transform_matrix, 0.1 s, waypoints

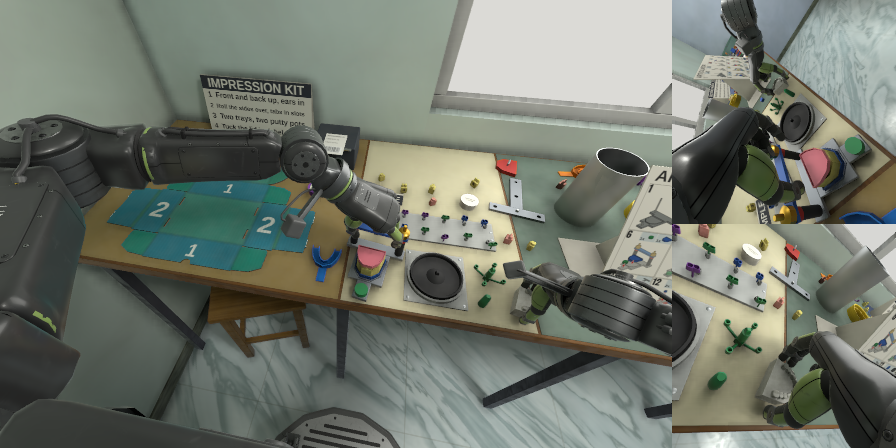R 408 -311 23, 0 0 -100, 94 -35 0, 63, tips 15 8 124, 24 86 126, 6 86 125, -10 41 66, -22 39 60. L 439 -2 115, 22 -10 -97, 18 98 -6, 40, tips 15 -8 124, 15 -84 126, 6 -43 74, -10 -40 66, -21 -39 59. Base. Camera 98 12 561, 63 11 -77, 17 -98 0
right matrix: 0.352 0.936 -0.004 0.408 0.936 -0.352 0.002 -0.311 0.000 -0.005 -1.000 0.023; gripper: 0.063; thumb: 0.015 0.008 0.124; index: 0.024 0.086 0.126; middle: 0.006 0.086 0.125; ring: -0.010 0.041 0.066; little: -0.022 0.039 0.060
left matrix: -0.958 0.178 0.225 0.439 0.159 0.982 -0.103 -0.002 -0.239 -0.063 -0.969 0.115; gripper: 0.040; thumb: 0.015 -0.008 0.124; index: 0.015 -0.084 0.126; middle: 0.006 -0.043 0.074; ring: -0.010 -0.040 0.066; little: -0.021 -0.039 0.059
base: 0.000 0.000 0.000

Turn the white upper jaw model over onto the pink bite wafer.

right matrix: 0.360 0.933 0.005 0.408 0.933 -0.360 0.003 -0.311 0.005 0.004 -1.000 0.023; gripper: 0.054; thumb: 0.015 0.013 0.124; index: 0.024 0.082 0.126; middle: 0.006 0.081 0.125; ring: -0.010 0.041 0.065; little: -0.021 0.039 0.059
left matrix: -0.958 0.181 0.222 0.439 0.162 0.982 -0.099 -0.003 -0.236 -0.059 -0.970 0.115; thumb: 0.015 -0.009 0.124; middle: 0.006 -0.043 0.073; ring: -0.010 -0.041 0.066; little: -0.022 -0.040 0.059
